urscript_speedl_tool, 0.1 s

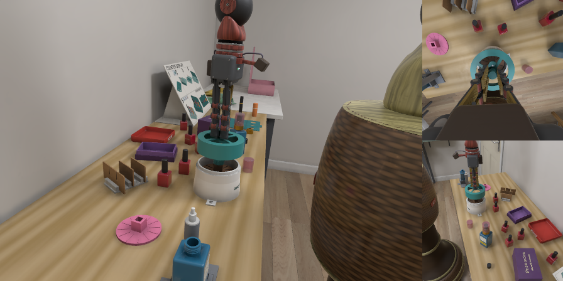R 42 207 656, 0 100 1, 39 0 92, 21. Base. Camera 382, 2 34 94, 100 -7 0

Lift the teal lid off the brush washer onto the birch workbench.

speedl(in_tool([-0.025, -0.108, -0.002, 0.00, 0.00, 0.00]), a=5)
rq_move(255)
set_base([0.000, 0.000, 0.00])
